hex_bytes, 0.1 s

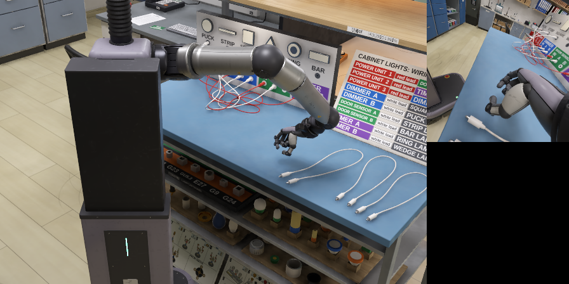R 222 882 1382, -41 89 -21, -45 0 89, 13, tips 14 22 90, 14 57 92, 5 37 62, -9 33 56. Base. Camera 1796, 1 52 85, 100 -1 0

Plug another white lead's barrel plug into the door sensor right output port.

7FF800805800800800D7780080080080080080080080080080080080073972A7FC
